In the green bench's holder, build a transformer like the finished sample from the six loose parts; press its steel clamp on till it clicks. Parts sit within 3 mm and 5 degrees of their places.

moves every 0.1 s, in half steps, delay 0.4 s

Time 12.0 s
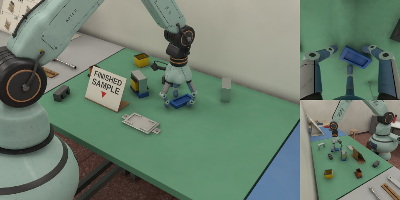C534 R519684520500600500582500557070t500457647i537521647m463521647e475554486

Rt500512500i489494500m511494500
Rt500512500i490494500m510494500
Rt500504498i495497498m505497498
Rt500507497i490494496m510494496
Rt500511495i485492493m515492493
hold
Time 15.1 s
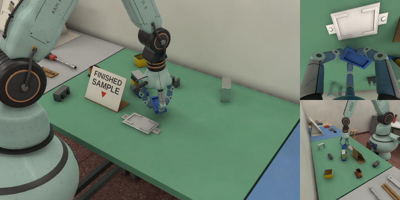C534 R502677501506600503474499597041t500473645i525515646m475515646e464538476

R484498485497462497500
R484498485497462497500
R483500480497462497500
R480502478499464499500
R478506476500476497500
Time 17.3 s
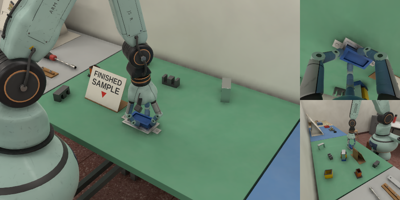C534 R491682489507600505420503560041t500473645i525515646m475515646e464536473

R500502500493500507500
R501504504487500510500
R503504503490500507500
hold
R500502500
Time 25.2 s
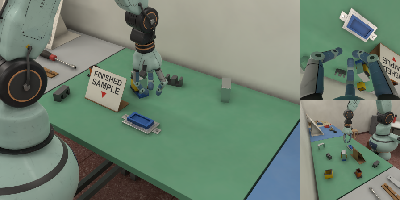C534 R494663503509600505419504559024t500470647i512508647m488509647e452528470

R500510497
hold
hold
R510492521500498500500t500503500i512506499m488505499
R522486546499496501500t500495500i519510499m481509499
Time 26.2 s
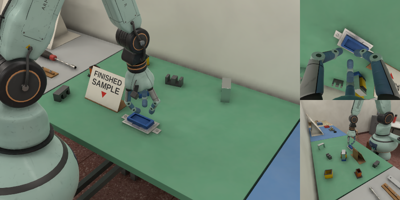C534 R491672495509599504420505559036t500470647i520513647m479512647e455531471

R548502600499488504500
R548500600499488504500
R549500598499488504500
R548502594500490503500
R545504591500490503500
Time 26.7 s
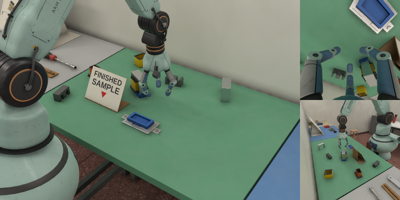C534 R504671520505600501414503551055t500464647i531518646m469518646e462540483

R535510573
R525514549503498500500
R513508527
hold
hold
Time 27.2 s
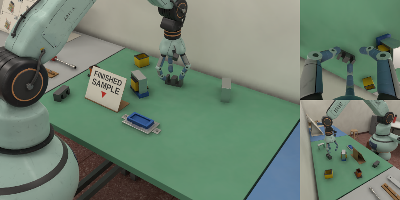C534 R517672546500600499409501542055t500464647i531518646m469518646e469557496

R500500500500500500500
hold
hold
R504516496
R506532494
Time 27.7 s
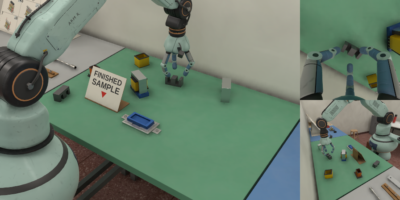C534 R520674553500600500409500541055t500464647i531518646m469518646e471563499

R506540497
R503534500
R500520500
hold
hold
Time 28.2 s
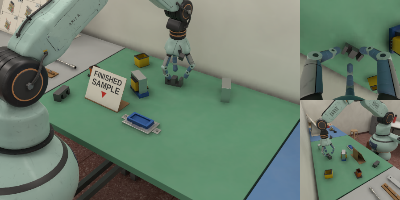C534 R521677553500600500409500541055t500464647i531518646m469518646e472565500

hold
Rt500505500i495496501m505497501
Ri496497501m504498501
Ri496497501m504498501
Rt500502500i496498501m504498501
Ri496498501m504498501
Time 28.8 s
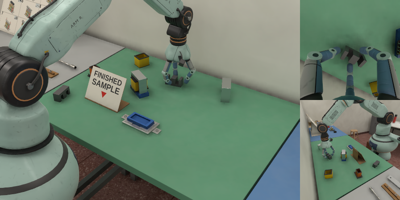C534 R521682553500600500409500541055t500464647i531518646m469518646e473568501

Ri496497501m504498501
Ri495497500m505497500
Ri494497500m506497500
Ri494496499m506496499
Ri493496499m506496499
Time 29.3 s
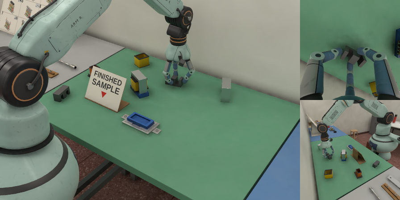C534 R521682553500600500409500541043t500470646i525514648m475514648e473568501

Ri493496498m507496498
Ri493497498
R501496499i493498498
R501478499
R499452499
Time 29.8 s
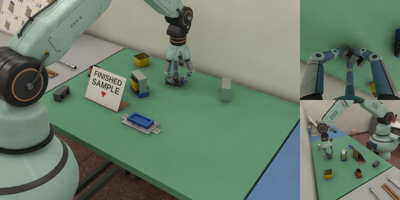C534 R521682553500600500409500541033t500470647i519510649m480510649e473568501

R494426492501502499500t500501500
R488408480501506499500
R477422452501508499500
R462444427501508496500
R454472410501508496500
R449492403500510497500
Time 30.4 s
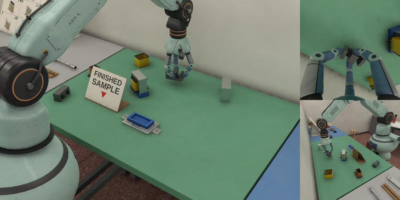C534 R521672552501600500409500541033t500469647i519509649m480510649e471562498

R451502402500510497500
R451502402500510497500
R449502403500508497500
R449504400503508497500
R451506402503510497500
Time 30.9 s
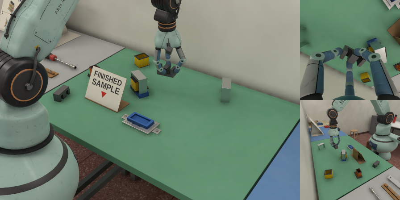C534 R511660533504600502413503549033t500469647i519509649m480510649e461541484

R451510405500510497500
R455528414500508497500
R464546428500506497500
R478552454
R490548479
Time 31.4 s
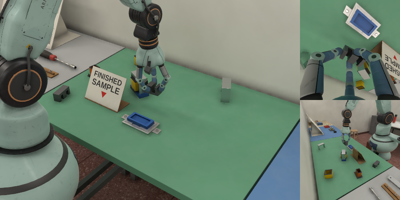C534 R497661506508600505417504556033t500470647i519509649m480510649e452529471

R497528494
hold
hold
hold
R501504501500500503500
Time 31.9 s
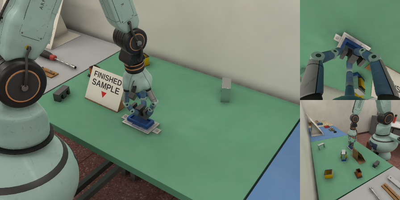C534 R489673490510599505420505560033t500470647i519509649m480510649e455530469

R501506504500500506500
R503508503
R501508501
R497506500
R496502501501500501500
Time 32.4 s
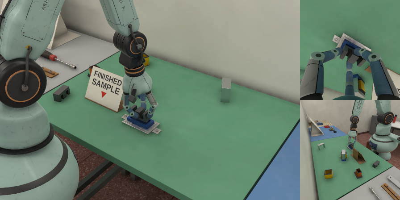C534 R488674490509599504420505560033t500470647i519509649m480510649e456531470

R497502500504500504500
R501502499507500507500
R503502497504500507500
R500500497500500506500
R500500503493498507500
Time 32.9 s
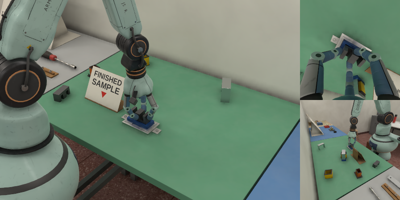C534 R488676491507600505420503560033t500469647i519509649m480510649e458532471

R503502506487500510500
R504504504489500509500
R504506501494500503500
hold
hold
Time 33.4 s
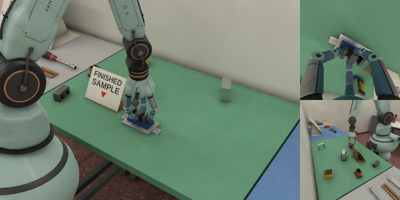C534 R488677490501600506420498559033t500469647i519509649m480509649e460533471

Ri495499499m505499499
Rt500501500i498500500m502500500
Rt500499500i501501500m499501500
R500496500t500496500i503502500m497502500
R500474500t500494500i504503499m496503499
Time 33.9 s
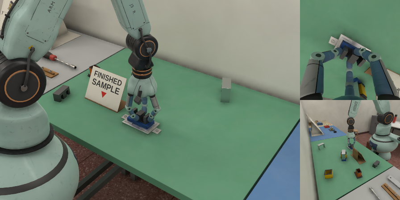C534 R489678491498600500420498560033t500470647i519509649m480510649e461535473

R500448500t500490500i514509498m487509498
R497422503t500495500i511508498m490507498
R493406510500502500500t500501499i507505498m494505498
R482410530500504500500t500504500m499501499
R467428554499506501500t500503500
R454456576499506501500i499500500
